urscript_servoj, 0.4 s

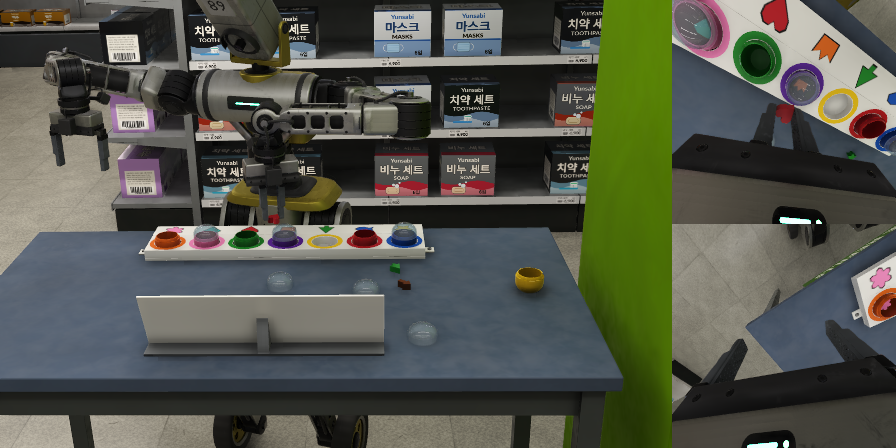R joints 142 77 -125 122 -73 98 -134, 331 -330 173, 0 0 -100, 4 100 0, 110. L joints 99 46 -92 123 98 -90 110, 351 145 105, 0 0 -100, -54 84 0, 23. Torso joints 371. Base. Camera 1926 822 779, -88 -30 -38, -31 95 -2
servoj([2.4849, 1.3470, -2.1772, 2.1343, -1.2662, 1.7181, -2.3471]) # right
rq_move(0) # right
servoj([1.7302, 0.8002, -1.6061, 2.1529, 1.7070, -1.5747, 1.9210]) # left
rq_move(202) # left
set_torso([0.371])
set_base([0.000, 0.000, 0.0000])

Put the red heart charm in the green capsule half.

servoj([1.7163, 0.5985, -1.6128, 2.1068, 1.6905, -1.5389, 2.3799]) # left
rq_move(210) # left
